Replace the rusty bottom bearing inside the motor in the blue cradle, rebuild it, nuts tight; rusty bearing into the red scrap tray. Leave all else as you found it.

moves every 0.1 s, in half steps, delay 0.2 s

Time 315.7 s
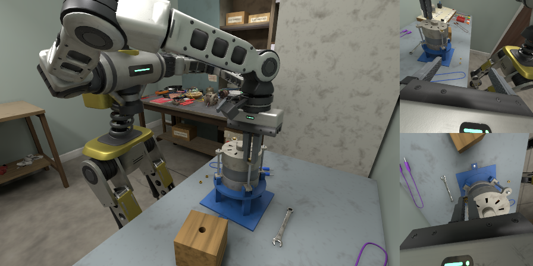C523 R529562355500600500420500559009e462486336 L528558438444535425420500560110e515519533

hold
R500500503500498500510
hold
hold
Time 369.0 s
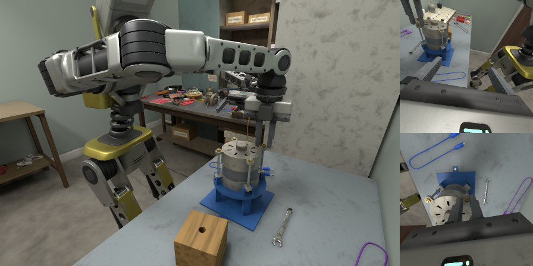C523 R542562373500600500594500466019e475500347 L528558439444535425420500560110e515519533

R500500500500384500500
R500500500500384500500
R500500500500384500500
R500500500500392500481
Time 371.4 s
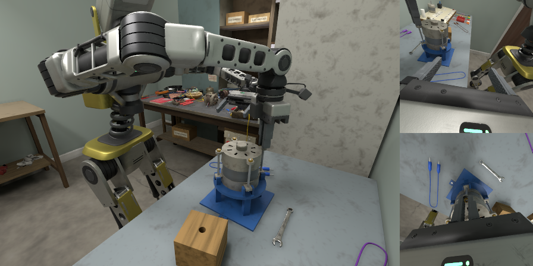C523 R543562373501600500508500400009e475496348 L528558439444535425420500560110e515519533

R496502502502614501500
R497502503500614500500
R497502503500616503500
R497502503502616501500
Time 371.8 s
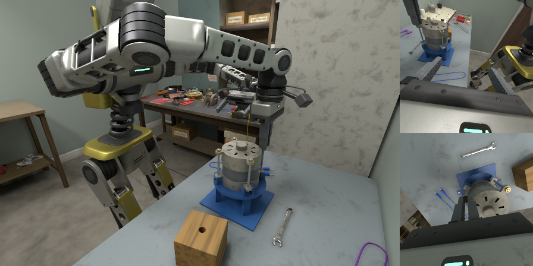C523 R542562373501600500429501430009e475493349 L528558439444535425420500560110e515519533

R497502503502616501500
R497502503502614501500
R497502503502614501500
R499502504502608501500e503482518
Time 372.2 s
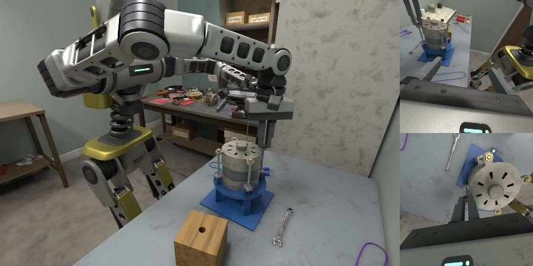C523 R542562373500600500400500510009e475491351 L528558439444535425420500560110e515519533

R500502503500568500500
R500502503500524500500
hold
hold
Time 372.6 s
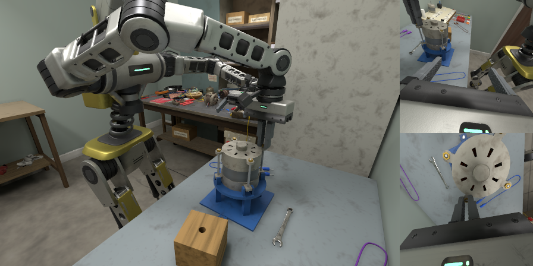C523 R542562373501600500432500573009e475487354 L528557439444535425420500560110e515519533

R500502503502498501510
hold
R500500500500498500500
R500498500
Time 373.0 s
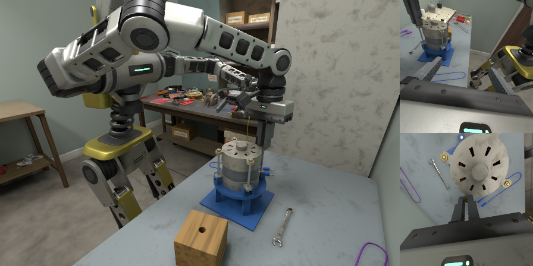C523 R542562373500600500433500574019e475487354 L528558439444535425420500560110e515519533

R500498500500492500500
R500500500500452500500
R500500500500408500500
R500500500500388500500
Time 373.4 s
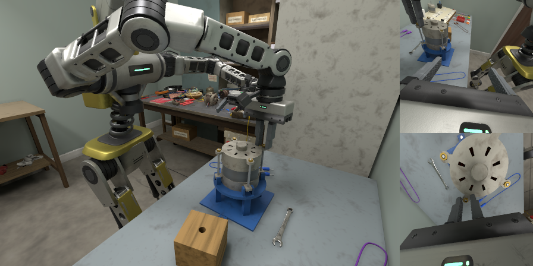C523 R542562373500600500431500572019e475487354 L528558439444535425420500560110e515519533

R501500498500384500500
R501500498500384500500
R500500500500386500500
R500500500501386498500
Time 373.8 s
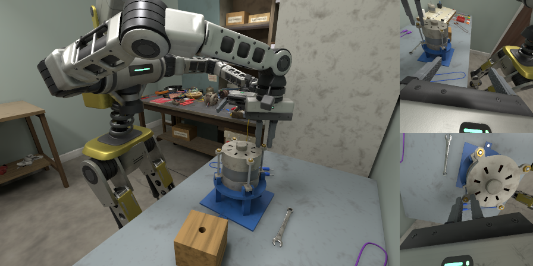C523 R542562373500600500400500504019e475491351 L528558439444535425420500560110e515519533

R500500500501384498500
R500500500500384500500
R499500502500384500500
R500502500500384500500
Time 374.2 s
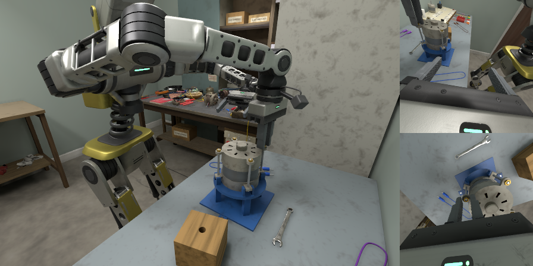C523 R542562373500600501425500434019e475494349 L528558439444535425420500560110e515519533

R500500500498384499500e500506497
R500500500500384500500
R500500500500384500500
R500502500500386500500
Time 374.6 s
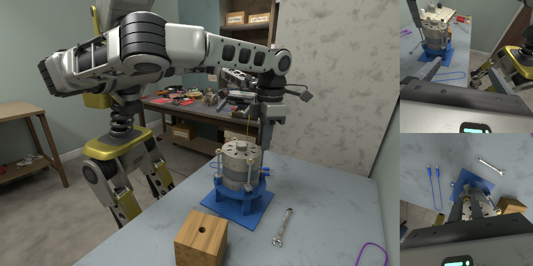C523 R542562373500600500514500401019e475497348 L528558438444535425420500560110e515519533

R500500500501386498500
R500500500500384500500
R500500500500384500500
R502500501500384500500e500502500
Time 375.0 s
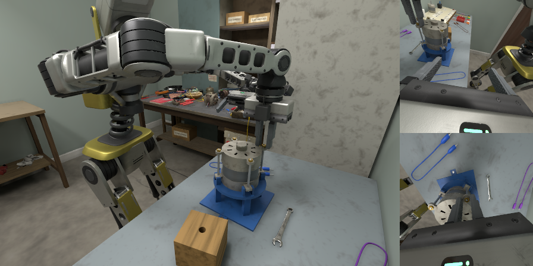C523 R542562373500600500584500446019e475499347 L528558439444535425420500560110e515519533

R500500500500384500500
R500500500500384500500
R500500500500384500500
R500500500500384500500
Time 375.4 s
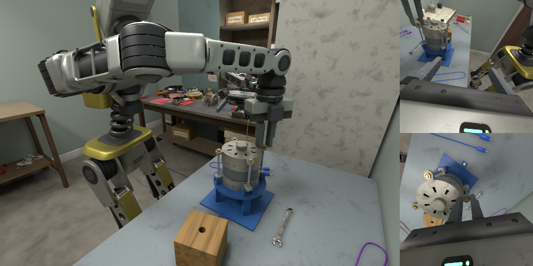C523 R542562373500600500598500520019e475500346 L528557439444535425420500560110e515519533

R500500500500392500481
R500500500500434500500
R500500500500478500500
R500500500500496500500
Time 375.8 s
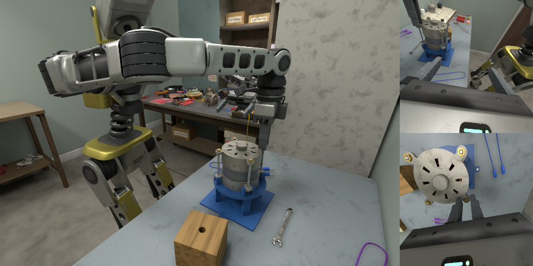C523 R542562373500600500540500592019e475503346 L528558439444535425420500560110e515519533

R500500500500508500500
R500500500500548500500
R500500500500592500500
R500500500500612500500e500490503
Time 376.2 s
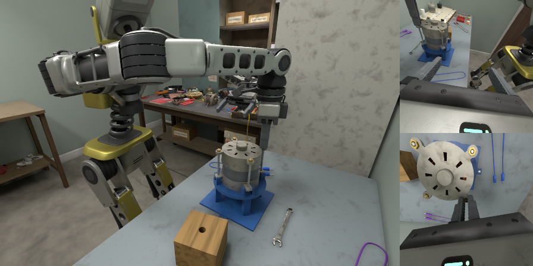C523 R542562373500600500532500595009e475503346 L528558439444535425420500560110e515519533

R500500500500616500500
R500500500500616500500
R500500500500616500500
R500500500500616500500e499488504
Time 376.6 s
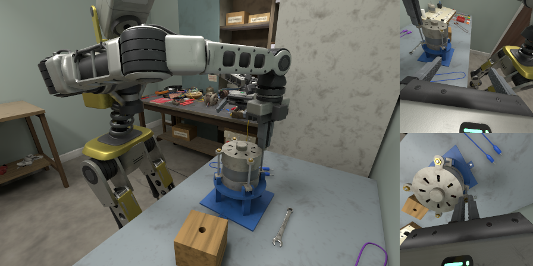C523 R542562373500600500589500546009e475501346 L528558439444535425420500560110e515519533

R498500499500616500500
R497500500500614500500
R497500500500614500500
R497500500500616500500
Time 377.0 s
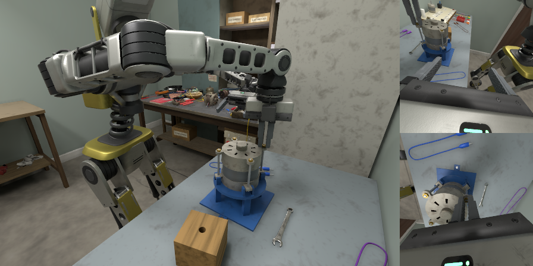C523 R542562373500600500592500461009e475499347 L528558439444535425420500560110e515519533

R497500500502616501500e499486504
R497500500502616501500
R497502500500616500500
R497502500500616500500
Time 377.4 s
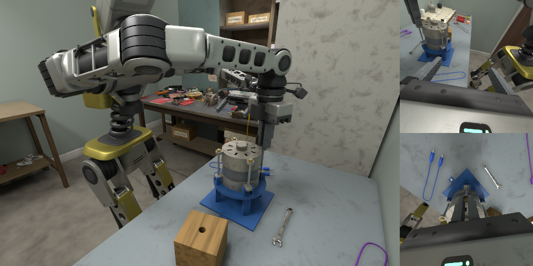C523 R542562373500600500540500408009e475497348 L528558439444535425420500560110e515519533

R497502500502614501500
R496502502502614501500
R497500503502616501500
R497502503500616503500e501484514
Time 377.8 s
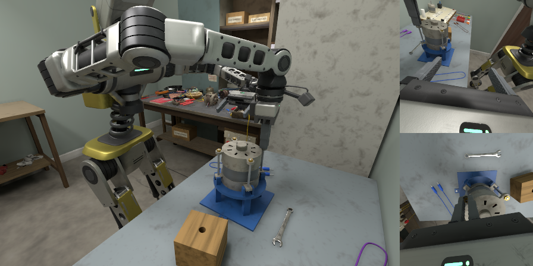C523 R542562373501600500446500416009e475495349 L528558439444535425420500560110e515519533

R497502503502616501500
R497502503500616500500
R497502503500614500500
R499502502502614501500
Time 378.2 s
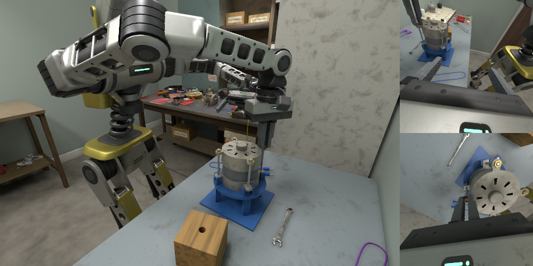C523 R542562373500600500403500477009e475491351 L528558438444535425420500560110e515519533

R499500502502608501500
R499500502500568500500
hold
hold
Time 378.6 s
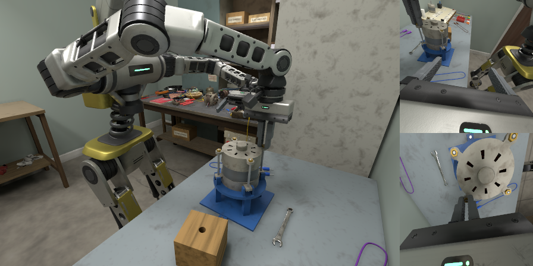C523 R542562373500600500425500566009e475489353 L528558439444535425420500560110e515519533

hold
R499500502500500500510
hold
hold
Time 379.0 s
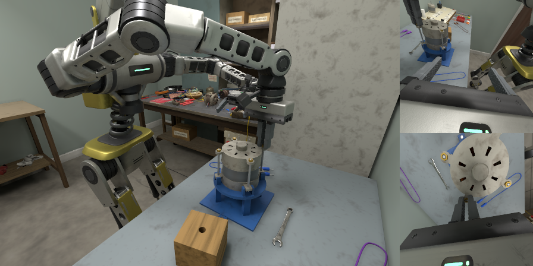C523 R542562373500600500432500574009e475488353 L528558438444535425420500560110e515519533

hold
R501500498500474500500
R500500500500428500500
R500502500500396500500
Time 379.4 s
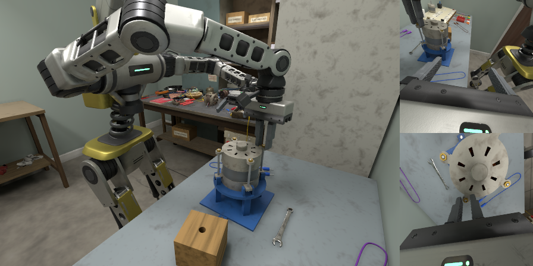C523 R542562373500600500431500572019e475488353 L528558439444535425420500560110e515519533

R500500500500386500500
R500500500500384500500
R500500500500384500500e501510496
R501500498500384500500
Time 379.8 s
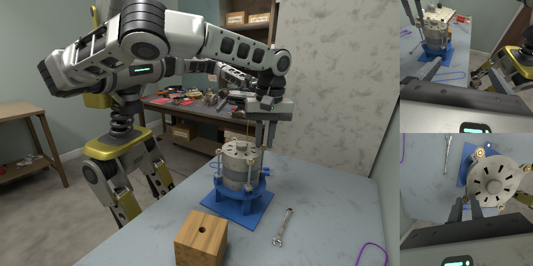C523 R542562373500600500400500504019e475491351 L528558439444535425420500560110e515519533

R502500501500384500500
R500500500500384500500
R500500500498384499500
R500500500500384500500
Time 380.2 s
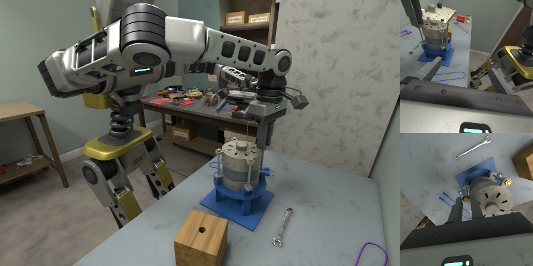C523 R542562373500600500425500434019e475494350 L528558439444535425420500560110e515519533

R500500500500386500500
R500500500501386498500
R500502500500384500500
R500500500500384500500e501504498
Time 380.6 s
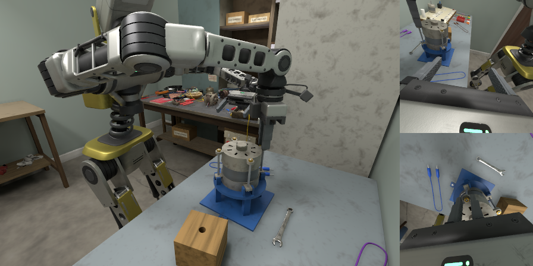C523 R542562373500600500513500401019e475497348 L528558439444535425420500560110e515519533

R500500500500384500500
R500500500500384500500
R500502500500384500500
R500500500500384500500
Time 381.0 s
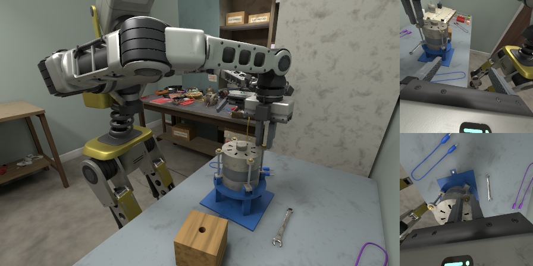C523 R542562373500600500578500438019e475498347 L528557439444535425420500560110e515518533

R500500500500384500500
R500500500500386500500
R500500500500386500500
R500500500500384500500
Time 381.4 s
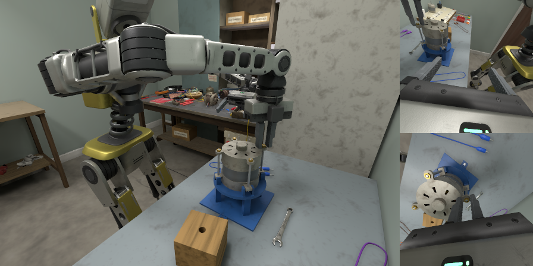C523 R542562373500600500595500531019e475501346 L528558439444535425420500560110e515518533

R500500500500384500500
R500500500500410500481
R500500500500456500500
hold
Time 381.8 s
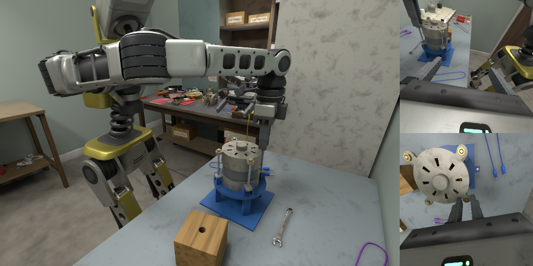C523 R542562373500600500540500592019e475503346 L528558439444535425420500560110e515518533

hold
R500500500500526500500e500490503
R500500500500572500500
R500500500500606500500
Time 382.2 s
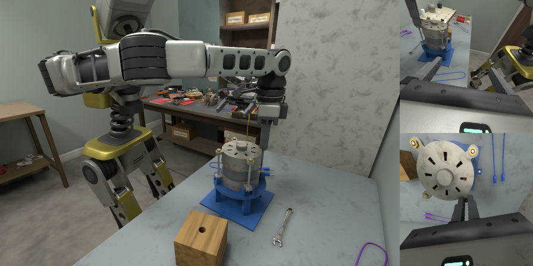C523 R542562373500600500532500595009e475504346 L528558439444535425420500560110e515518533

R500500500500616500500
R500500500500616500500
R500500500500614500500
R500500500500614500500
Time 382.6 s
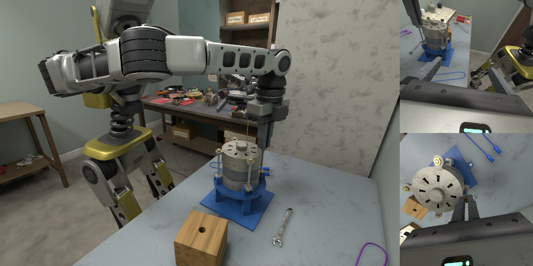C523 R542562373500600500589500545009e475502346 L528558439444535425420500560110e515519533

R500500500500616500500
R498500499500616500500e497484503
R497500500500616500500
R497500500500616500500
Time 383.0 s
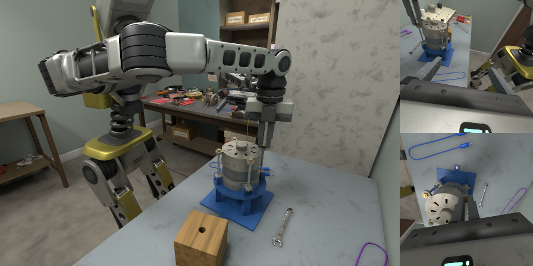C523 R542562373500600500596500472009e475500347 L528558439444535425420500560110e515519533

R497500500502616501500
R497500500502616501500
R497500500500616503500
R497500500499614502500
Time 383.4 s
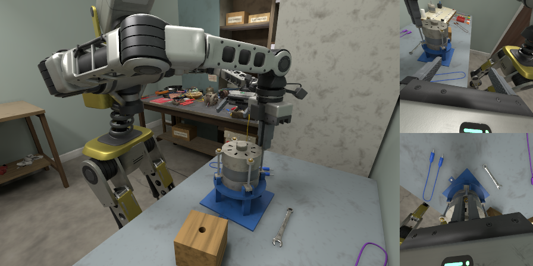C523 R542562373501600500529500404009e475498347 L528558439444535425420500560110e515519533

R497500500500614500500
R497500500500616500500e501482508
R499500502502616501500
R499500502502616501500
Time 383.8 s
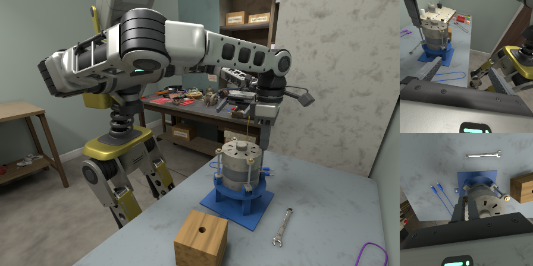C523 R542562373501600500446500416009e475496348 L528558439444535425420500560110e515519533

R499500502502616501500
R499500502500616500500
R499500502499616502500
R499500502502614501500
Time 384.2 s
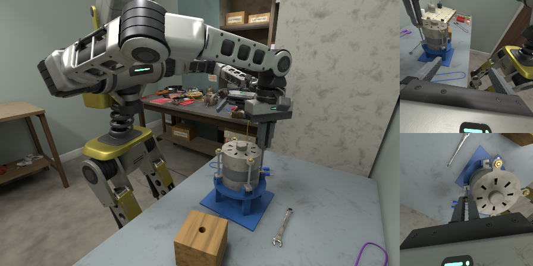C523 R542562373500600500401501488009e475492350 L528558438444535425420500560110e515519533

R499500502502614501500e500482516
R499500502500590500500
R499500502500544500500
hold
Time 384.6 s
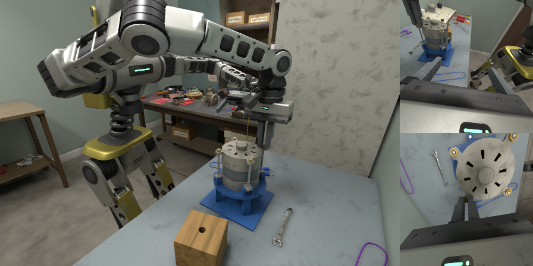C523 R542562373500600500425500566009e475489353 L528558438444535425420500560110e515519533

hold
R499500502500500500510
hold
hold
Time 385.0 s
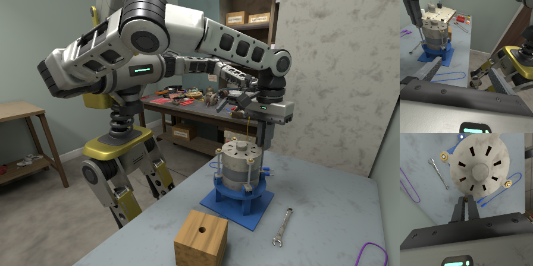C523 R542562373500600500433500574009e475488353 L528558438444535425420500560110e515519533

hold
R501500498500490500500
R501500498500450500500
R500500500500408500500
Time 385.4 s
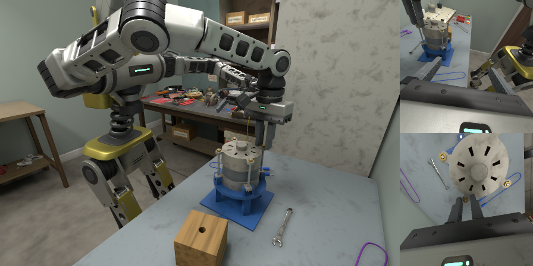C523 R542562373500600500432500573019e475488353 L528558439444535425420500560110e515519533

R500500500500390500500
R500500500500386500500
R500500500500384500500
R500500500500384500500
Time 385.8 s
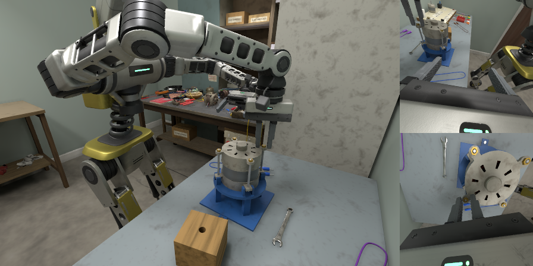C523 R542562373500600500401500515019e475490352 L528558439444535425420500560110e515519533

R501500498500384500500
R501500498500384500500
R500500500500384500500
R499500502500386500500
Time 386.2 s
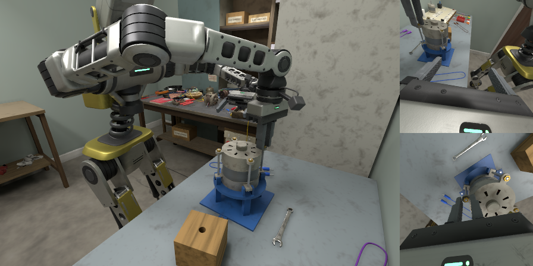C523 R542562373500600500418500442019e475494349 L528558439444535425420500560110e515519533

R500500500501386498500e500506494
R500500500501384498500
R500502500500384500500
R500502500500384500500
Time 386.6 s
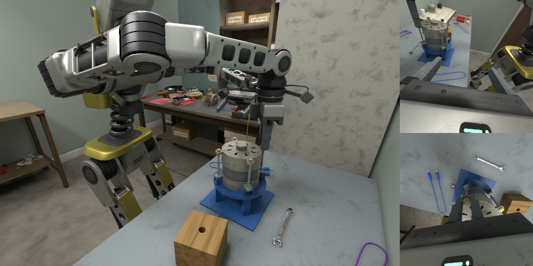C523 R542562373500600500502500400019e475496348 L528558439444535425420500560110e515519533

R500500500500384500500
R500500500500384500500
R500500500500384500500
R500500500501384498500
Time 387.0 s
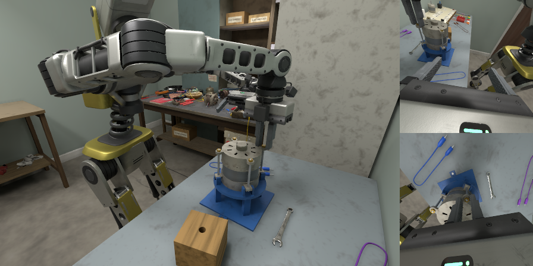C523 R542562373500600500578500438019e475499347 L528558439444535425420500560110e515519533

R500500500501384498500e500502497
R500500500500386500500
R500500500500386500500
R500500500500384500500
